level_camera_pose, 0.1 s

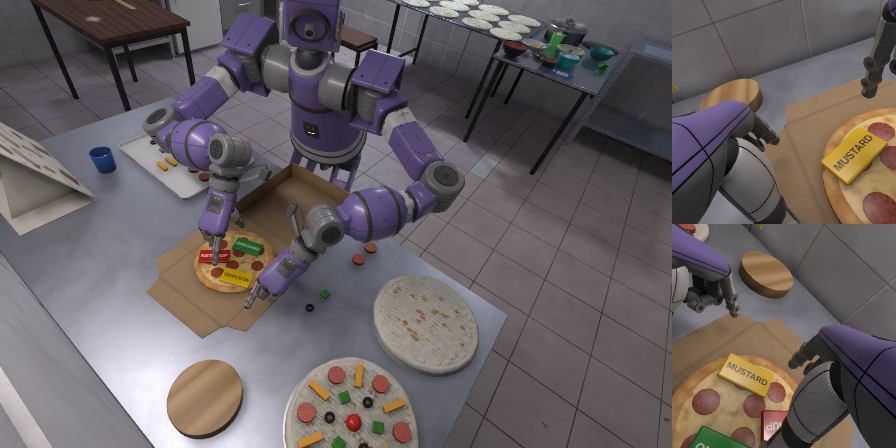R -177 669 542, 7 99 9, -33 11 -94, 72, tips 17 -12 123, 15 105 124, 6 44 74, -10 40 66. L -76 713 451, -25 95 17, 56 0 83, 72, tips 15 13 123, 15 -105 124, 6 -43 74, -10 -40 66. Base. Camera 759, 9 72 68, 99 -12 0
R456667385507599509467511406072t500500500i500500500m500500500r500500500 L481678363475595517556500583072t500500500i500500500m500500500r500500500 B500500500

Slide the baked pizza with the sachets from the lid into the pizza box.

R447671375516597519464524410072t497500500 Lt501500501
